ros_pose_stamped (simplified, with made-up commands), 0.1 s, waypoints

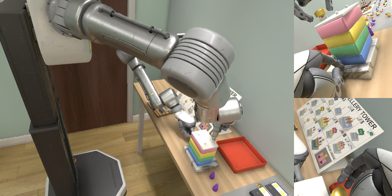R 588 -395 966, 0 0 -100, 78 62 0, 40, tips 14 22 134, 25 79 135, 6 78 135, -11 44 71. L 536 -274 817, -1 -27 -96, -59 78 -21, 0, tips 27 -85 102, 31 -118 132, 5 -44 71, -11 -41 63. Base. Camera 82 -842 1550, 30 76 -58, 94 -33 6
right_pose: {position: {x: 0.5880, y: -0.3953, z: 0.9663}, orientation: {x: -0.436, y: -0.900, z: 0.000, w: 0.000}}
right_gripper: {position: 0.0399}
right_thumb: {thumb_x: 0.0140, thumb_y: 0.0225, thumb_z: 0.1339}
right_index: {index_x: 0.0252, index_y: 0.0788, index_z: 0.1350}
right_middle: {middle_x: 0.0063, middle_y: 0.0783, middle_z: 0.1351}
right_ring: {ring_x: -0.0109, ring_y: 0.0437, ring_z: 0.0710}
left_pose: {position: {x: 0.5358, y: -0.2739, z: 0.8165}, orientation: {x: 0.306, y: -0.942, z: 0.129, w: 0.046}}
left_gripper: {position: 0.0000}
left_thumb: {thumb_x: 0.0272, thumb_y: -0.0852, thumb_z: 0.1020}
left_index: {index_x: 0.0313, index_y: -0.1175, index_z: 0.1316}
left_middle: {middle_x: 0.0054, middle_y: -0.0438, middle_z: 0.0705}
left_ring: {ring_x: -0.0106, ring_y: -0.0411, ring_z: 0.0635}
base: {forward: 0.0000, left: 0.0000, turn_left: 0.000}

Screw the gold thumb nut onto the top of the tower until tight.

right_pose: {position: {x: 0.5901, y: -0.3959, z: 0.9666}, orientation: {x: -0.350, y: -0.937, z: 0.000, w: 0.002}}
right_gripper: {position: 0.0397}
right_thumb: {thumb_x: 0.0142, thumb_y: 0.0226, thumb_z: 0.1339}
right_index: {index_x: 0.0261, index_y: 0.0774, index_z: 0.1350}
right_middle: {middle_x: 0.0063, middle_y: 0.0778, middle_z: 0.1351}
right_ring: {ring_x: -0.0109, ring_y: 0.0438, ring_z: 0.0699}
left_pose: {position: {x: 0.5353, y: -0.2722, z: 0.8110}, orientation: {x: 0.316, y: -0.941, z: 0.115, w: 0.047}}
left_thumb: {thumb_x: 0.0272, thumb_y: -0.0863, thumb_z: 0.1032}
left_index: {index_x: 0.0282, index_y: -0.1080, index_z: 0.1347}
left_middle: {middle_x: 0.0058, middle_y: -0.0435, middle_z: 0.0700}
left_ring: {ring_x: -0.0105, ring_y: -0.0411, ring_z: 0.0634}
base: {forward: -0.0002, left: 0.0001, turn_left: 0.000}
